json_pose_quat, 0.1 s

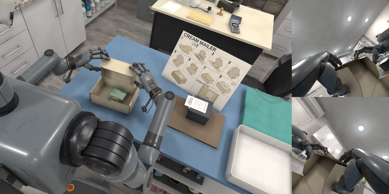R 587 -124 1038, 52 73 -45, 25 37 89, 72, tips 16 6 123, 28 92 125, 6 97 124, -16 90 121. L 594 52 1045, 50 -73 -46, -25 38 -89, 68, tips 18 -7 124, 28 -90 125, 6 -91 124, -16 -90 121. Base. Camera -105 -315 1767, 62 10 -78, 31 -94 12
{"right": {"position": [0.587, -0.124, 1.038], "rotation": [0.160, 0.256, 0.811, 0.501], "gripper": 0.072, "thumb": [0.016, 0.006, 0.123], "index": [0.028, 0.092, 0.125], "middle": [0.006, 0.097, 0.124], "ring": [-0.016, 0.090, 0.121]}, "left": {"position": [0.594, 0.052, 1.045], "rotation": [0.156, -0.249, 0.816, -0.498], "gripper": 0.068, "thumb": [0.018, -0.007, 0.124], "index": [0.028, -0.090, 0.125], "middle": [0.006, -0.091, 0.124], "ring": [-0.016, -0.090, 0.121]}, "base": [0.000, 0.000, 0.000]}

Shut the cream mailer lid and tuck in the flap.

{"right": {"position": [0.582, -0.119, 1.031], "rotation": [0.202, 0.225, 0.803, 0.514], "gripper": 0.068, "thumb": [0.017, 0.007, 0.123], "index": [0.028, 0.089, 0.125], "middle": [0.006, 0.092, 0.124], "ring": [-0.016, 0.088, 0.121]}, "left": {"position": [0.579, 0.050, 1.035], "rotation": [0.203, -0.220, 0.804, -0.513], "gripper": 0.067, "thumb": [0.018, -0.006, 0.124], "middle": [0.006, -0.091, 0.125], "ring": [-0.017, -0.090, 0.121]}}
